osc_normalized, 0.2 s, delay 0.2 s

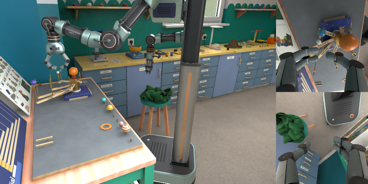R 175 -255 46, 0 -3 -100, 13 99 -3, 60, tips 0 -39 146, 12 38 146, -12 38 146. L 585 295 178, 0 0 -100, -90 -43 0, 16, tips 0 18 129, 12 -16 131, -12 -16 130. Base. Camera -64 1181 477, 21 -90 -39, -97 -23 1

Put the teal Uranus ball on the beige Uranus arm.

[-0.002, 0.002, 0.001, 0.000, 0.000, 0.000, 0.05, 0.000, 0.000, 0.000, 0.000, 0.000, 0.000, 0.000, 0.000, 0.000, -0.074, 0.069, -0.002, 0.000, 0.000, 0.000, 0.56, 0.000, 0.000, 0.000, 0.000, 0.000, 0.000, 0.000, 0.000, 0.000, 0.000, 0.000, 0.000]
